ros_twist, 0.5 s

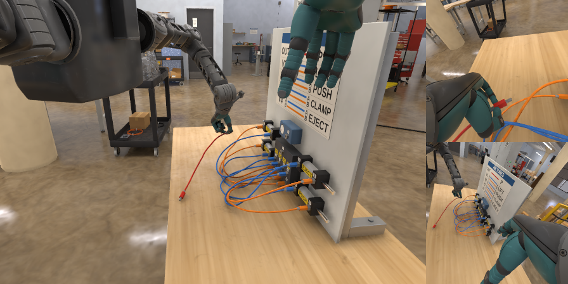R 512 -243 513, -17 7 -98, 39 92 0, 96, tips 15 -12 123, 21 106 124, 4 106 125, -13 107 122. L 282 455 154, 35 4 -94, 76 -60 25, 1, tips 18 -35 106, 18 -59 108, 7 -45 63, -10 -43 55. Base. Camera 478 -629 575, -22 90 -38, 97 24 0

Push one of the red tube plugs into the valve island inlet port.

right_twist: {linear: {x: 0.000, y: 0.000, z: 0.000}, angular: {x: 0.00, y: 0.00, z: 0.00}}
right_gripper: {position: 0.096}
right_thumb: {thumb_x: 0.000, thumb_y: 0.000, thumb_z: 0.000}
right_index: {index_x: 0.000, index_y: 0.000, index_z: 0.000}
right_middle: {middle_x: 0.000, middle_y: 0.000, middle_z: 0.000}
right_ring: {ring_x: 0.000, ring_y: 0.000, ring_z: 0.000}
left_twist: {linear: {x: 0.144, y: -0.155, z: 0.000}, angular: {x: -0.16, y: -0.13, z: -0.59}}
left_gripper: {position: 0.000}
left_thumb: {thumb_x: 0.000, thumb_y: 0.000, thumb_z: 0.000}
left_index: {index_x: 0.000, index_y: 0.000, index_z: 0.000}
left_middle: {middle_x: 0.000, middle_y: 0.000, middle_z: 0.000}
left_ring: {ring_x: 0.000, ring_y: 0.000, ring_z: 0.000}
cmd_vel: {linear: {x: 0.000, y: 0.000}, angular: {z: 0.000}}
